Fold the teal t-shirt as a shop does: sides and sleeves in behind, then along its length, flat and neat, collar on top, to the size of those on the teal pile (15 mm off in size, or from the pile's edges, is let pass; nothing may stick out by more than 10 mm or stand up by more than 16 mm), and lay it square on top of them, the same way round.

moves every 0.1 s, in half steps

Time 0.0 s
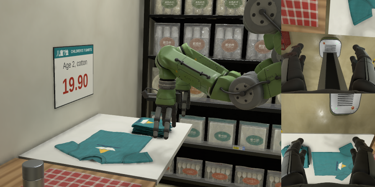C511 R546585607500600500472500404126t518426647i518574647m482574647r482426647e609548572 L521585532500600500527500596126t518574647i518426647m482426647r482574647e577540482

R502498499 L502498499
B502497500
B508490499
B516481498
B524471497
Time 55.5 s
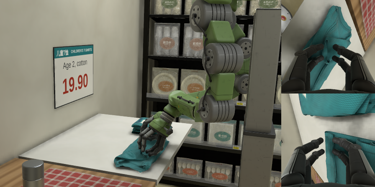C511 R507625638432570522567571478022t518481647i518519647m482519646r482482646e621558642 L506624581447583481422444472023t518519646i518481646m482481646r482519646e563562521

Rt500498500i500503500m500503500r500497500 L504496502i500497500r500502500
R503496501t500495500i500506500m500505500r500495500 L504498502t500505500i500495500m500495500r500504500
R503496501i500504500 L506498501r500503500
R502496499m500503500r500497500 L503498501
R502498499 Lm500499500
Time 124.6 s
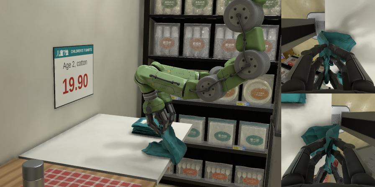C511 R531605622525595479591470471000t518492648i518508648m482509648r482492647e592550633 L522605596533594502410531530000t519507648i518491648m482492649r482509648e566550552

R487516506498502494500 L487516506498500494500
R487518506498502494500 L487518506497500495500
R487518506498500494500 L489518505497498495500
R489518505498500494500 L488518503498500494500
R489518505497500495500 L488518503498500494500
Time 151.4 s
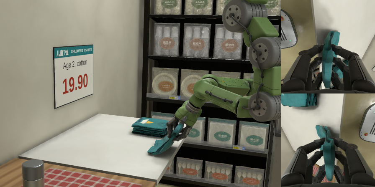C511 R544610618450587504583549473005t519488645i518509645m482510645r482489645e647556644 L536610593458587527417451527004t518511645i518492645m482489645r482510646e603556510

R496472500496500490500m500486494 L497470499495498489500
R496470500496500490500 L496470500495500489500
R497470502498500489500 L497470502496500490500
R498470501497500488500i500487494 L498470501496500490500
R498470501497500488500 L498470501496500490500
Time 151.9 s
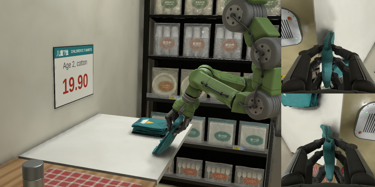C511 R544602618459591501587540471005t519488645i518509645m482510645r482489645e643557640 L535602593466591524413460528004t518511645i518492645m482489645r482509646e601556516

R498470501496500490500 L497472499496500490500
R500470500497500492500 L500472500496500490500
R502470499497500492500 L502470499497500492500m500515494
R504468500497500492500 L504468500497500492500
R506468498497500492500 L506468498497500492500
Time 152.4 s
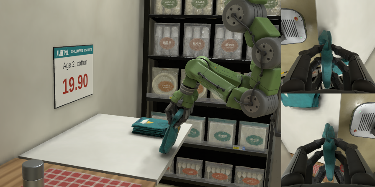C511 R544594618465594498590533470005t519488645i518509645m482510645r482489645e638556637 L536594593473594522410468529004t518511645i518491645m482489646r482509646e599556521

R506470498499500491500 L505468497497500492500
R508470497499500491500 L507470496497500492500i500513494
R508470497497500492500 L508470497497500492500
R508470497497500492500 L509470499497500492500
R510472496497500492500 L510472496497500492500
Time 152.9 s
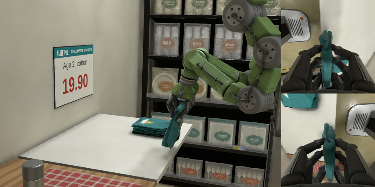C511 R546587618472596496592525470005t519488645i518509645m482510645r482489645e634554636 L538586592480596520408474530004t518511645i518491645m482489646r482509645e597554525

R512472497497500492500 L511474495497500492500
R512474497497500492500 L511476495497500492500
R512478497498500494500 L512476497496500493500
R513480494498500494500 L514478496497500495500
R516480495 L516480495500500496500
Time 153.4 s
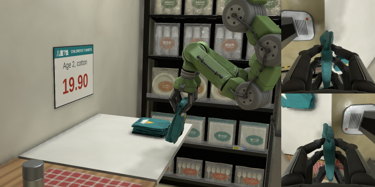C511 R550581616478597494593519469005t519488645i518509645m482510645r482489645e632551635 L541580591485597517407480531004t518511645i518491645m482489646r482509645e596551526

R517480494500500496500 L517482494500500496500
R522482493 L522484493498500497500
R523484492498500497500 L523484492498500497500
R525486491 L523486492
R523488492499500498500 L523486492499500498500
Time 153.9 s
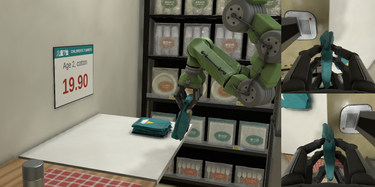C511 R555576615480598493594517469005t519488645i518509645m482510645r482489645e634548636 L547576589488598517406483531004t518511645i518491645m482489646r482509645e597548524

R523490495501500497500 L522490493499500498500
R520492494 L520492494500500496500
R516492495499500498500 L516494495
R514494496499500498500 L513494494
R510496496 L511496495
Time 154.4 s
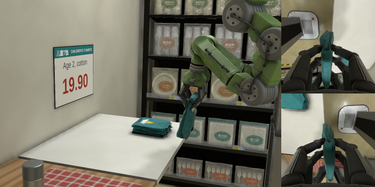C511 R560574613482598493594515469005t519488645i518509645m482510645r482489645e637546638 L551574588490598516406485531004t518511645i518491645m482489646r482509645e598546521

R508498497499500498500 L508496497
hold
L502500499
hold
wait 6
B502496500
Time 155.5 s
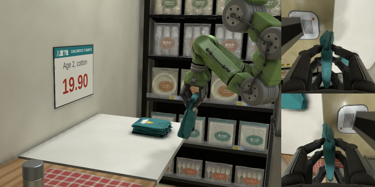C511 R560574613482598493594515469005t519488645i518509645m482510645r482489645e638546639 L552574587490598516406485531004t518511645i518491645m482489646r482509645e598546520

B507487500
B513475500
B519464500
B523456500
B527449500
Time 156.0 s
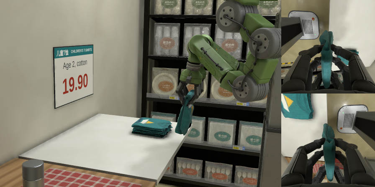C511 R558574631482598493594515469005t519488645i518509645m482510645r482489645e635546654 L549574606490598516406485531004t518511645i518491645m482489646r482509645e595546537

B530445501
B531442501
B530443500
B529445500
R502498496 B527450500
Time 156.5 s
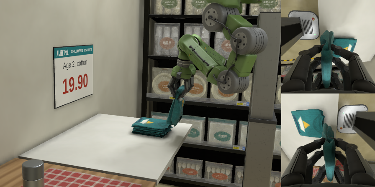C511 R551574665482598493594515469005t519488645i518509645m482510645r482489645e629546688 L543574640490598516406485531004t518511645i518491645m482489646r482509645e590546569

B524456501
B519465500
B514475500
B507486500
hold
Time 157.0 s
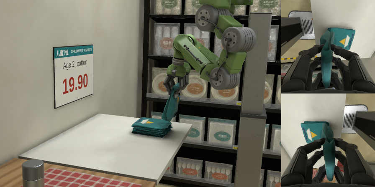C511 R548574682482598492594514469005t519488645i518509645m482510645r482489645e625546707 L540574657490598516406486531004t518511645i518491645m482489646r482509645e587546588

hold
hold
hold
hold
R498502508500500500500
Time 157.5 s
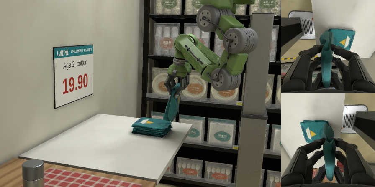C511 R549574680482598493594515469005t519488645i518509645m482510645r482489645e626546706 L541574655490598516406485530004t518511645i518491645m482489646r482509645e587546588

hold
hold
R502498496
hold
hold
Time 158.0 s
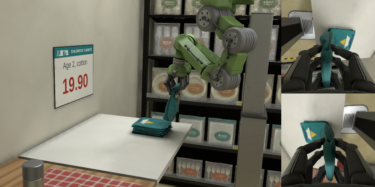C511 R549574680482598493594515469005t519488645i518509645m482510645r482489645e626546707 L540574655490598516406485530004t518511645i518491645m482489646r482509645e587546588

hold
R499500503
hold
hold
hold
hold
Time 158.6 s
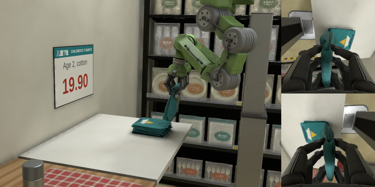C511 R549574681482598493594515469005t519488645i518509645m482510645r482489645e626546706 L540574655490598516406485530004t518511645i518491645m482489646r482509645e587546588

hold
hold
R500504500 L500502500
R500506500499500498500 L500506500499500498500
R500510500 L500510500
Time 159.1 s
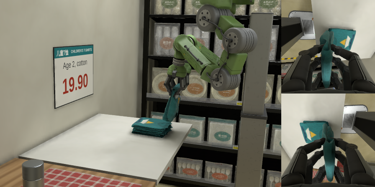C511 R549575681483598493594514469005t519488645i518509645m482510645r482489645e626546706 L540575655490598516406486530004t518511645i518491645m482489646r482509645e587546588

R500512500499500498500 L500514500499500498500
R498516501500500496500 L500516500500500496500
R500520500 L498518501500500496500
R500520500500500496500 L498520501500500496500
R498518501497500495500 L498520501497502495500t500491497
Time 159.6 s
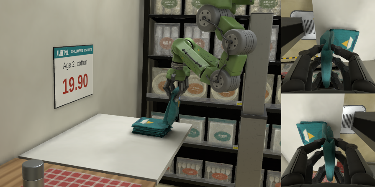C511 R549580681486599492595511469005t519488645i518509645m482510645r482489645e625548706 L540580655494599515405489531004t518511645i518491645m482489646r482509645e587548589

R498518501497502495500 L498518501497502495500
R498518501498502494500 L498516501498500494500
R497514502500500496500 L496514500i500514494m500516493
R493510504500500496500 L494512502500500496500t500491496
R489510505498500494500 L490512504497500495500r500485494
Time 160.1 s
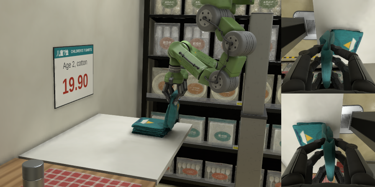C511 R548584681491599491595506468005t519488645i518509645m482510645r482489645e624549704 L539584656499599513405494531003t518510645i518491645m482489646r482509645e586549591

R484510505498500494500 L484510505497500495500
R478510507497500495500 L480508506498500494500
R477508508497500495500 L477508508498500494500
R478506507498500494500 L478506507498500494500
R481504507500500496500 L480504506500500496500
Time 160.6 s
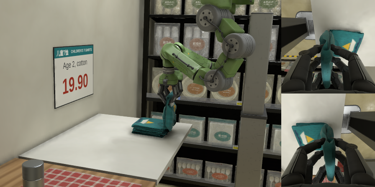C511 R543586683496599489595500468005t519488645i518509645m482510645r482489645e617549702 L534586657504599512405500531003t518510645i518491646m482488646r482509646e582549598

R481502507500500496500 L480504506500500496500
R483502506498500494500 L480504506497500495500
R481502507497500495500 L482502505497500495500
R481502507497500495500 L480502506498500494500
R480502506498500494500t500509497 L481502507498500494500
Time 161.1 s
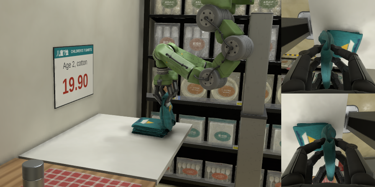C511 R537587685502599487595494469005t519488645i518509645m482510646r482489645e610548700 L528587659510599510405506532003t518510645i518491646m482488646r482508646e577548603

R480502506498500494500 L481502507498500494500i500515493
R483504506498500494500e485498498 L482504505498500494500e482486516
R483504506498500494500i500486494r500514495 L482504505498500494500
R483506506498500494500 L483506506497500495500
R483506506498500494500t500509496 L483506506497500495500
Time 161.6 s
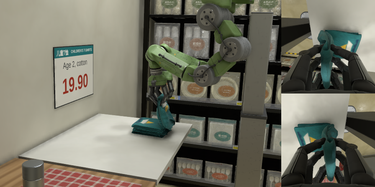C511 R532589687508599485594488469005t519489645i518510646m482510646r482490645e602546700 L523589661515599507406512531003t518510645i518491646m482488646r482508645e572545608

R483506506498500494500i500485493m500485493r500514494 L483508506497500492500
R483508506497500492500 L483508506497500492500
R483510506497500492500 L484508505498500494500
R484510505497500492500 L483508504498500494500
R486510504497500492500 L483510504497500492500
